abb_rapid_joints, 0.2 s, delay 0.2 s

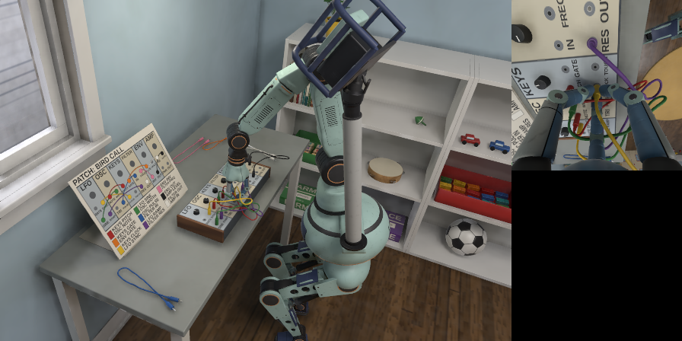R joints -12 -1 132 -4 37 -113, 309 69 824, 0 0 -100, -62 78 0, 6, tips 0 -12 146, 10 6 146, -8 5 146. Torso joints 122. Base. Camera 155 1247 1787, 6 -81 -58, -99 -12 7
MoveAbsJ [-12.3,-0.6,131.6,-3.8,37.0,-113.4], vmax, fine, tool0;
g_MoveTo 6.4;
Set_thumb [0.0,-12.3,146.5];
Set_index [10.3,6.4,146.5];
Set_middle [-8.0,4.6,146.0];
Set_torso [121.7];
Set_base [0.0,0.0,0.0];

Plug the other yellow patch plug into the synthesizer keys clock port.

MoveAbsJ [-11.8,1.0,132.2,-3.9,34.9,-113.7], vmax, fine, tool0;
g_MoveTo 17.1;
Set_thumb [0.0,10.8,132.7];
Set_index [-17.6,-10.1,124.8];
Set_middle [18.5,-10.6,124.4];
